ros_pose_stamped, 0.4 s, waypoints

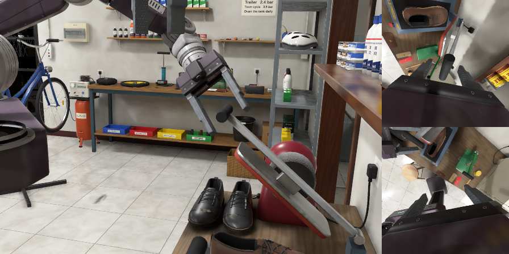R 310 -265 601, 0 0 -100, 0 -100 0, 110. L 514 -183 422, 4 -75 -67, 54 -54 64, 77. Camera 50 -794 584, 51 83 -23, 85 -52 2
right_pose: {position: {x: 0.3100, y: -0.2645, z: 0.6005}, orientation: {x: -1.000, y: 0.000, z: 0.001, w: 0.000}}
right_gripper: {position: 0.1100}
left_pose: {position: {x: 0.5143, y: -0.1835, z: 0.4223}, orientation: {x: 0.872, y: 0.267, z: -0.098, w: 0.397}}
left_gripper: {position: 0.0770}

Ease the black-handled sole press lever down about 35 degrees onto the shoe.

right_pose: {position: {x: 0.3103, y: -0.2647, z: 0.6005}, orientation: {x: -1.000, y: 0.000, z: 0.000, w: 0.000}}
left_pose: {position: {x: 0.5143, y: -0.1831, z: 0.4233}, orientation: {x: 0.874, y: 0.264, z: -0.099, w: 0.397}}
left_gripper: {position: 0.0370}
